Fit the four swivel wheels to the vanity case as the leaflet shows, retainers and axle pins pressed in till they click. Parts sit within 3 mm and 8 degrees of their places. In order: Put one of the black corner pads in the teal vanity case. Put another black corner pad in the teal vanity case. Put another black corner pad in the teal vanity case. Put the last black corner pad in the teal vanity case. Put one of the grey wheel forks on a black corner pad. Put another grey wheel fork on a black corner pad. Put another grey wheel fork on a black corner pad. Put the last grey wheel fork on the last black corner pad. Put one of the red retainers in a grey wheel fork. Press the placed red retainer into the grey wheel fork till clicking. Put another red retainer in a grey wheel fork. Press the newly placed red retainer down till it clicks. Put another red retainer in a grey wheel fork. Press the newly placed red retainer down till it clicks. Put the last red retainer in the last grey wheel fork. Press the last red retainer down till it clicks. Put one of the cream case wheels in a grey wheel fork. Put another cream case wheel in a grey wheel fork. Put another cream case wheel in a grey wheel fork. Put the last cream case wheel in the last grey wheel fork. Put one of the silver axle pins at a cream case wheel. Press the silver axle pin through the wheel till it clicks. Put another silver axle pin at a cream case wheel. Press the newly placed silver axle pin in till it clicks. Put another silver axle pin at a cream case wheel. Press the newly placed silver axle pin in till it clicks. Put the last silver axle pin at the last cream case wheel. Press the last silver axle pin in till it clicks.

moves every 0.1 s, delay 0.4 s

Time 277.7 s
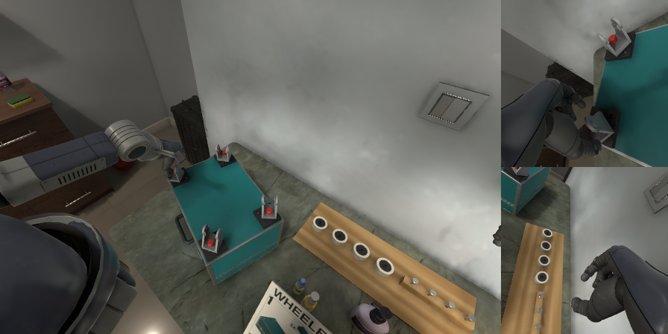C547 R624603288500600500459500591016t515525625i515569626m506543575r490540566l478539560e623587199 L442630365490599503473500404037t515489625i515418626m506457574r490460566l479461559e386565282

L502498509497500498500e504496512
L502501509497500498500
L502502509497500498500
L503503510497500498500
L502504510497500499500
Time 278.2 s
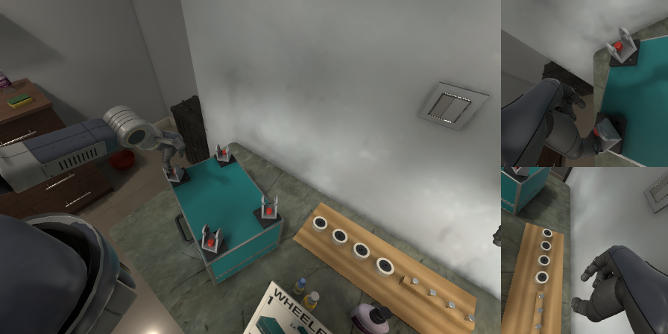C547 R624603288500600500459500591016t515525625i515569626m506543575r490540566l478539560e623587199 L442626368492600498473496404037t515489625i515418626m506457574r490460566l479461559e387562285

L502504508497500499500
L501503505
L500501502
L500500500500500500500
hold
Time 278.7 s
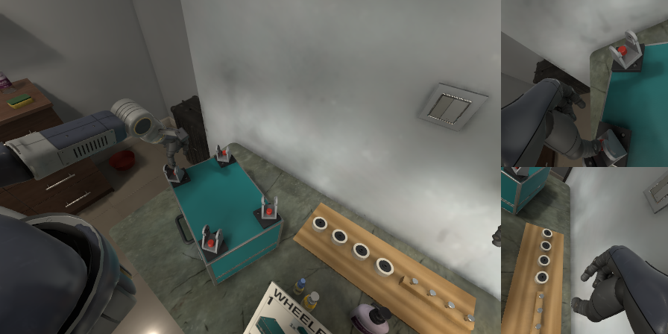C547 R624603288500600500459500591016t515525625i515569626m506543575r490540566l478539560e623587199 L444629373495600492473490404037t515489625i515418626m506457574r490460566l479461559e390563291

hold
L499500499
L499501499500499500500
L499502499
L499502499
L499502499
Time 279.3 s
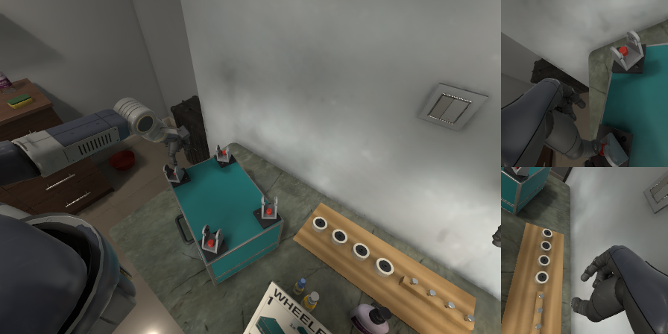C547 R624603288500600500459500591016t515525625i515569626m506543575r490540566l478539560e623587199 L444629375495599490473489404037t515489625i515418626m506457574r490460566l479461559e391564293

hold
L500501499
L500501499
L500501499
L499501499
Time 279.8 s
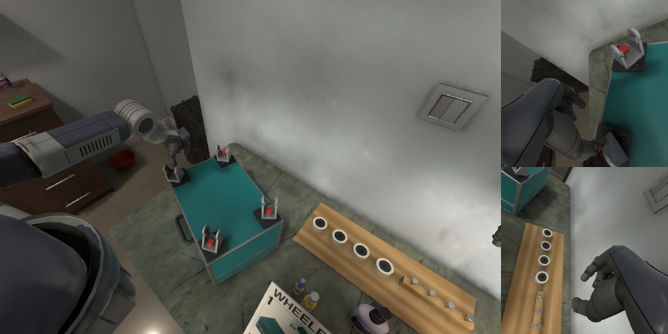C547 R624603288500600500459500591016t515525625i515569626m506543575r490540566l478539560e623587199 L444631375496599490474489404037t515489625i515418626m506457574r490460566l479461559e391564293

hold
Lt500499499
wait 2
L500502499
L501505499501501500500
L500508498t500498500e500502500
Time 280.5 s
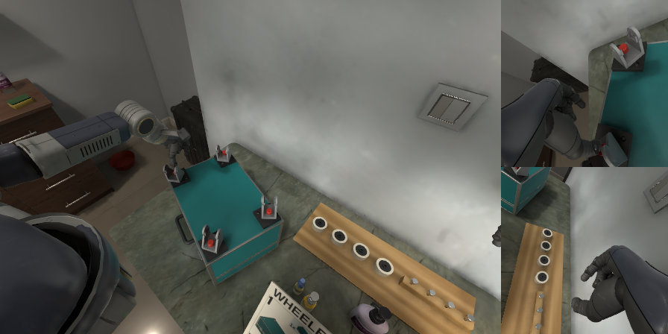C547 R624603288500600500459500591016t515525625i515569626m506543575r490540566l478539560e623587199 L444631375495599490474489404037t515489625i515418626m506457574r490460566l479461559e391565293

L499513498e500503500
L499517498t501498501
L498520498
L497520498t503496502
Lt504495502
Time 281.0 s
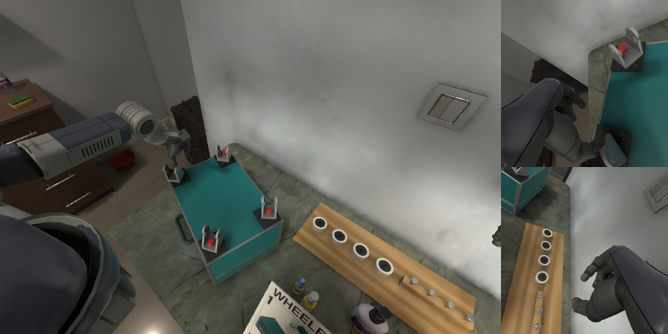C547 R624603288500600500459499591016t515525625i515569626m506543575r490540566l478539560e623587199 L444631375495599491473490404037t514490624i515418626m506457574r490460566l479461559e391565294

Lt506494502
Lt506493502
L495516496t507498502i500494500
L495501496t508506501i500488500
L497483496t508508501
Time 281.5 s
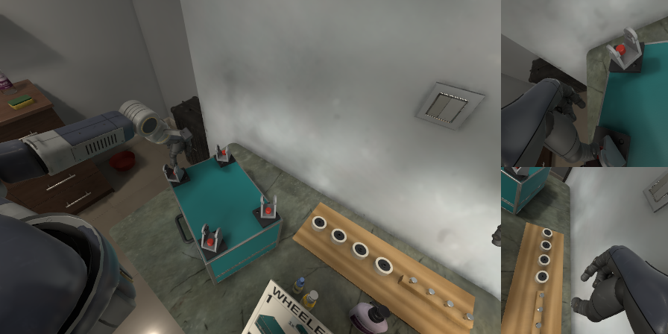C547 R623603289500600501459499591016t515525625i515569626m506543575r490540566l478539560e622587200 L444632376495599489473488405040t511492624i515418626m506457574r490460566l479461559e392564297

L507467498t506510500e497484494
L519460497504502500500t498505499e502478503
L538470497504504501500t496502499e511480516
L552482498504504503500
L558488500503505503500
